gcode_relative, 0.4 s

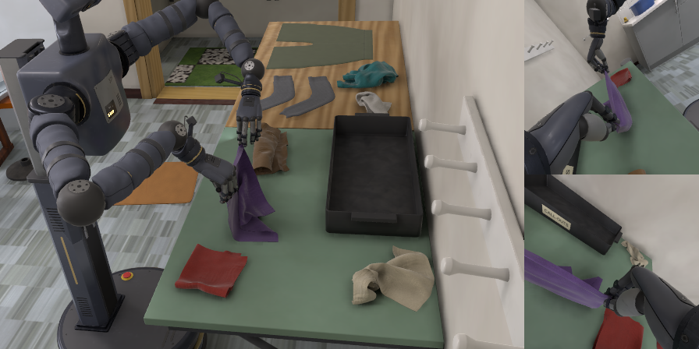R 467 -169 162, 0 10 -99, 100 0 0, 0, tips 15 40 125, 23 52 126, 4 50 126, -13 47 122, -28 49 109. L 466 103 163, -6 -21 -98, -9 97 -21, 0, tips 12 -47 123, 22 -51 126, 8 -56 128, -13 -47 122, -27 -49 110. Base. Camera 801 -1345 1019, -16 82 -55, 99 15 -6

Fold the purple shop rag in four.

T1 G91 G1 X-0.6 Y3.1 Z0.1 A0.0 B0.0 C0.0 S0.3
T1 M100 (thumb) 1.1 8.7 -3.8
T1 M100 (index) -1.3 -3.9 -2.2
T1 M100 (middle) 0.8 -2.2 -1.1
T2 G91 G1 X0.0 Y0.0 Z0.0 A0.0 B0.0 C0.0 S0.1
